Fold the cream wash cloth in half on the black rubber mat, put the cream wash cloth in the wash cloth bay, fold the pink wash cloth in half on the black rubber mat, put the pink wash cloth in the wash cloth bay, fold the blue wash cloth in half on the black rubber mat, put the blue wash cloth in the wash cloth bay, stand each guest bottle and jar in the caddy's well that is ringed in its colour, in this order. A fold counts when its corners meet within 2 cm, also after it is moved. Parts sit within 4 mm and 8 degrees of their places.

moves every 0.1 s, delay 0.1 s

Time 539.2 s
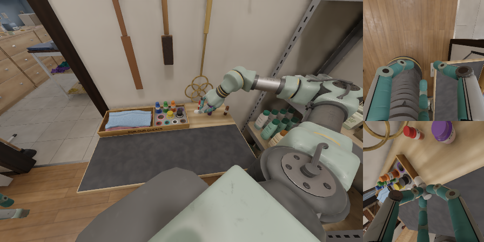C546 R528608376458588523531538413011t500491645i515507646m485507646e612553324 L386600261489598514442482580048t500532647i527484647m472484647e366529188 E464546

R485498498488517501500
R485498499488517500500
R485498499488517500500
R485498499487518500500
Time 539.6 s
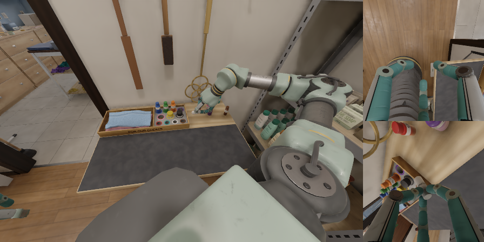C546 R523608376461590519514525404012t500491645i515507646m485507646e607553329 L386600261489598514442482580048t500532647i527484647m472484647e366529188 E464546

R485498499487518501500
R484498498487518501500
R485498499488518501500
R484498498488517500500
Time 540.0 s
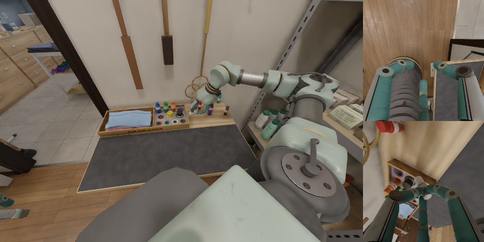C546 R519608376464592513494512401012t500491645i515507646m485507646e602553334 L386600261489598514442482580048t500532647i527484647m472484647e366529188 E464546

R485499499488517500500
R485499499488517500500
R485499499488518501500
R485498499488518501500
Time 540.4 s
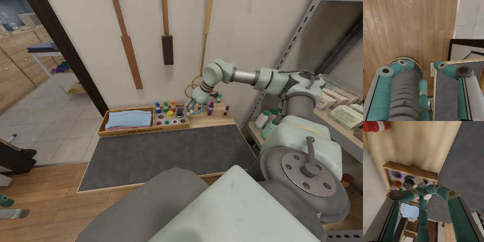C546 R514608375465594507475498403012t500491645i515507646m485507646e597553338 L386600261489598514442482580048t500532647i527484647m472484647e367529188 E464546

R485498498488517501500
R485498499488517501500
R486499498488517501500
R486499499488517500500
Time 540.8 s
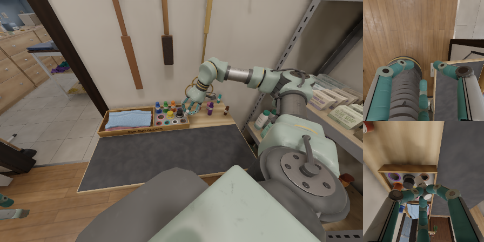C546 R509608375465594501458486411012t500491645i515507646m485507646e592554341 L386600260489598514442482580048t500532647i527484647m472484647e367529188 E464546

R486499499488516500500
R486498499489516500500
R487498499489515501500
R488498499489515501500e487498508
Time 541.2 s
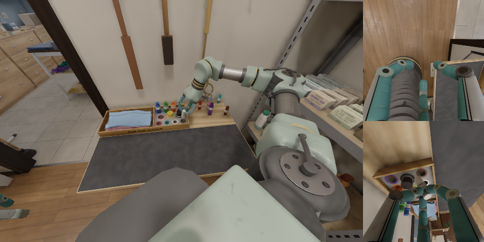C546 R505608375465594496443475422012t500491645i515507646m485507646e588554344 L386600260489598514442482580048t500532647i527484647m472484647e367529188 E464546

R488499499489515501500
R488499499490514501500
R488499499491514500500
R489499498491513500500
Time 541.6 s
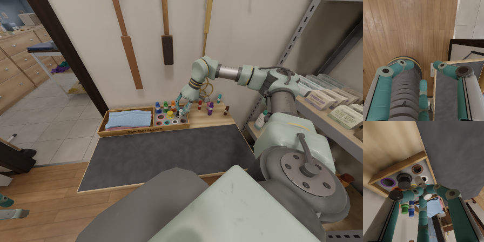C546 R501608375463592490432466435012t500491645i515507646m485507646e584554346 L386600260489598514442482580048t500532647i527484647m472484647e367529188 E464546

R490498499491513500500
R490498499491512501500
R490499499492512501500
R491500499492511501500
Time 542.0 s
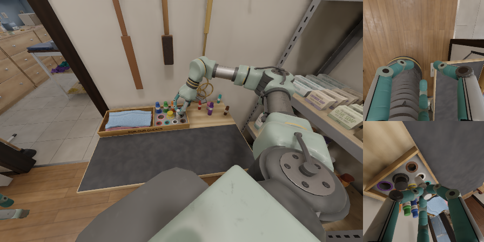C546 R497608374461591487424460449012t500491645i515507646m485507646e582555347 L386600260489598514442482580048t500532647i527484647m472484647e367529188 E464546

R492501499493510500500
R492502499493510500500
R493504498494508500500
R494507499495508501500
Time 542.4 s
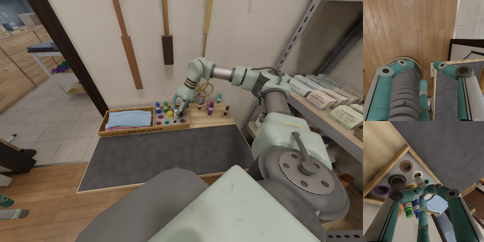C546 R495609374459590484419456461012t500491645i515507646m485507646e580556348 L386600260489598514442482580048t500532647i527484647m472484647e367529188 E464546

R496509499496506501500
R498510499
R499508499
R500505499m514497494
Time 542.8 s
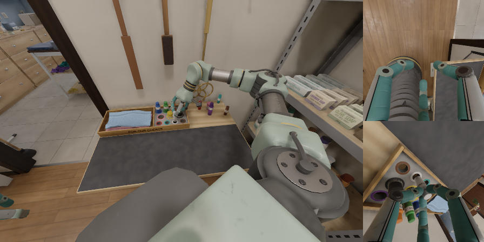C546 R494612374458589483418454467012t500491645i515507646m485507646e579558348 L386600260489598514442482580048t500532647i527484647m472484647e367529188 E464546

hold
Rt500502499
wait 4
R500499500
R500500500
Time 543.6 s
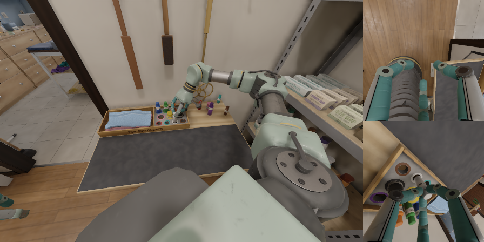C546 R494613374458589483418454467012t500491645i515507646m485507646e579558348 L386600260489598514442482580048t500532647i527484647m472484647e367529188 E464546

R500501500
R501502499
R501503499
R501504499
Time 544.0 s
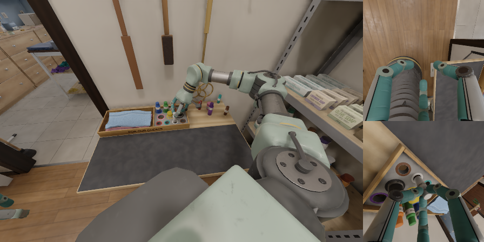C546 R494614375458589483418454467012t500491645i515507646m485507646e579558348 L386600260489598514442482580048t500532647i527484647m472484647e367529188 E464546

R500505499
R500507499
R500507499
R500508499
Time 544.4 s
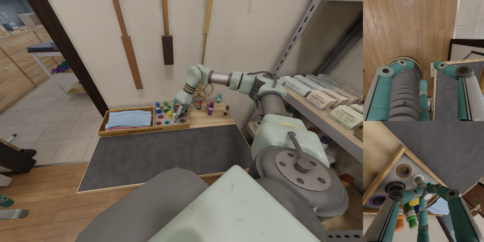C546 R494617375458589483418454467012t500491645i515507646m485507646e579559348 L386600260489598514442482580048t500532647i527484647m472484647e367529188 E464546

R500507499i486497494
R500506499
R501504499
R501502499i486497493
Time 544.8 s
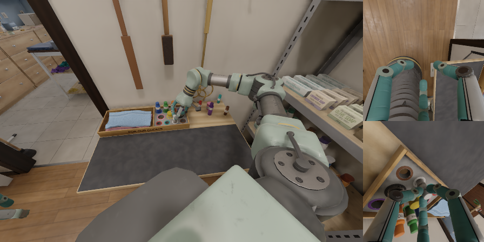C546 R493619375458589483418454467012t500491645i515507647m485507646e579560348 L386600260489598514442482580048t500532647i527484647m472484647e367529188 E464546

hold
hold
R500500499t500501499i493499497m507498497
Rt500499500i500500501m501500500
Rt500498500i501501500m499501500
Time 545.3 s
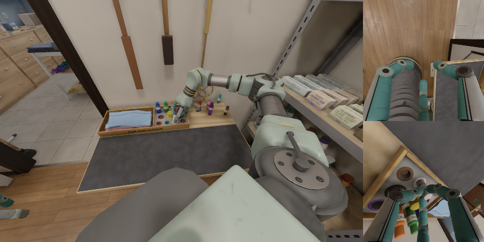C546 R494619375458589483418454467013t500491645i515508647m485507646e579560348 L386600260489598514442482580048t500532647i527484647m472484647e367529188 E464546

Rt500497500i502501500m498501500
Rt500496500i503502499m497502499
Rt500489501i506504500m493504500
Rt500489501i506504500m494505500
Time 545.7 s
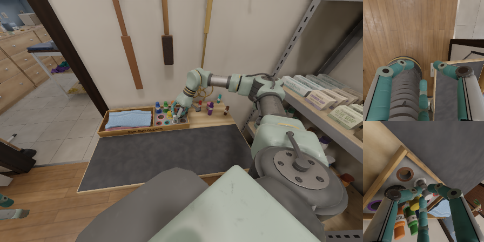C546 R494620375458589483418454467021t500485645i519509646m482509646e579561348 L386600260489598514442482580048t500532647i527484647m472484647e367529188 E464546

Rt500491501i502502500m497503500
Rt500496501i500501500m500501500
hold
hold
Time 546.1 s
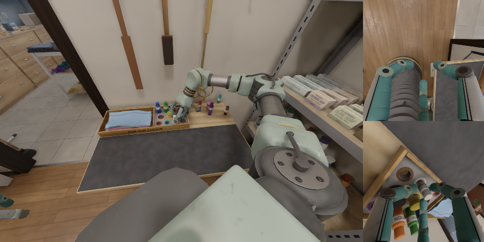C546 R493620375458589483418454467032t500477647i521512647m479512646e579561348 L386600260489598514442482580048t500532647i527484647m472484647e367529188 E464546

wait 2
R501494499
R501489499
R501482499
R501479499
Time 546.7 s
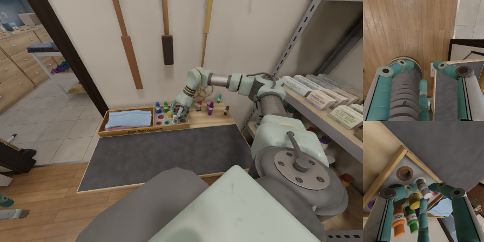C546 R494617374458589483418454467032t500477647i521512647m479512646e579560348 L386600260489598514442482580048t500532647i527484647m472484647e367529188 E464546

R503476500500500499500
R506475501
R512475502501499498500
R519477504502499497500
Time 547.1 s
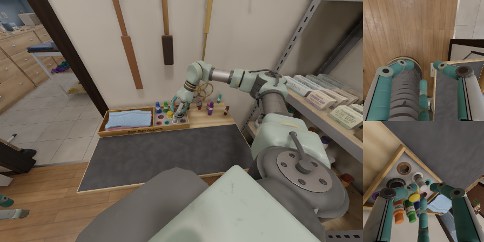C546 R495610375459589483417455466032t500477647i521512647m479512646e580557348 L386600260489598514442482580048t500532647i527484647m472484647e367529188 E464546

R526482505502499496500
R531487507502499495500m501500500
R534492508502499494500
R536496509503499494500
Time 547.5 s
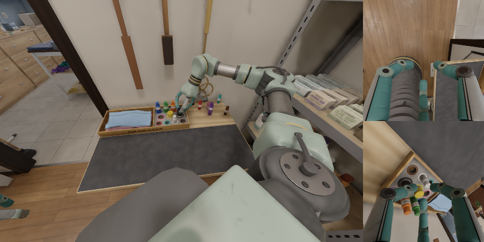C546 R504606377463592485416460464031t500477647i521512647m479512646e584554346 L386600260489598514442482580048t500532647i527484647m472484647e367529188 E464546

R538498510503499494500
R540499510503499494500t500501500i499500500
R541498510503499494500
R542498510503499493500
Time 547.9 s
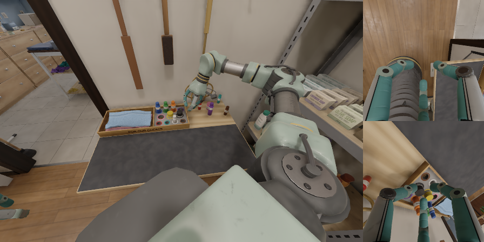C546 R516606381469594487414467462031t500477647i520512647m480512646e589552343 L386600260489598514442482580048t500532647i527484647m472484647e367529188 E464546

R542498510503498493500
R543498510503498493500t500499500
R543498510503498493500
R543499510504499493500t500501500i499499500
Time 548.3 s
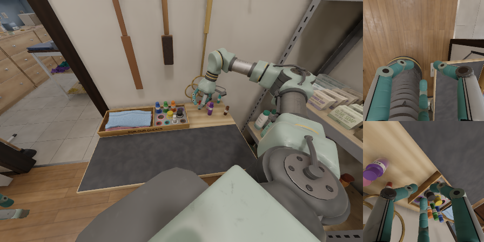C546 R530606384476597490412474460031t500477647i520512647m480512646e593551340 L386600260489598514442482580048t500532647i527484647m472484647e367529188 E464546

R542499510503499493500t500501500m501499500
R543499510503499493500
R542498510503499493500
R541498510503499493500
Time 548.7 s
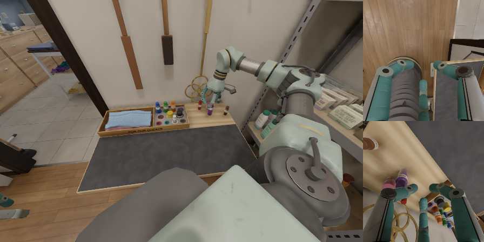C546 R543606388484598493411482458028t500478647i519511647m481511646e597551337 L386600260489598514442482580048t500532647i527484647m472484647e366529188 E464546

R540498510503499493500
R539498509503498493500
R538498509503499494500
R536498508503499494500
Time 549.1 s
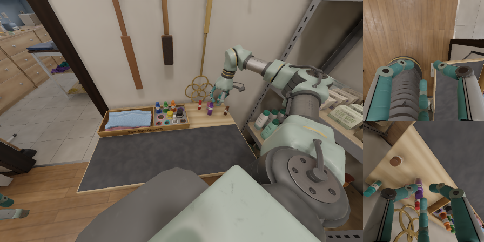C546 R556606391491599496411490456028t500478647i519511647m481511646e600550335 L386600260489598514442482580048t500532647i527484647m472484647e366529188 E464546

R534498508503499494500
R532499507503499495500
R530500507503499495500
R527503506502499496500
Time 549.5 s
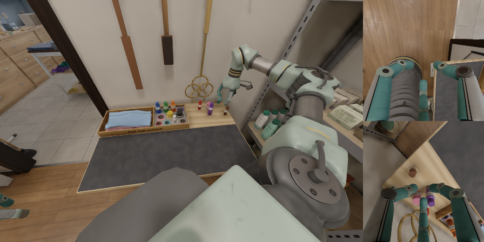C546 R566606394496600499411496455028t500478647i519511647m481511646e603550333 L386600260489598514442482580048t500532647i527484647m472484647e366529188 E464546

R521507505502499496500
R515512503
R508514501
R504514499
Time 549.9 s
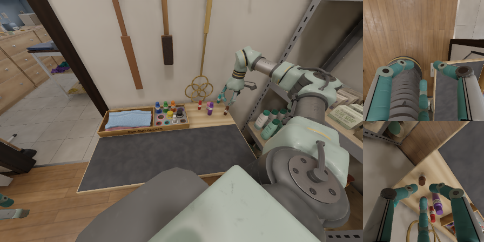C546 R572609396500600500411500454028t500478647i519511647m481511646e603551332 L386600261489598514442482580048t500532647i527484647m472484647e366529188 E464546

R501509499
hold
hold
hold
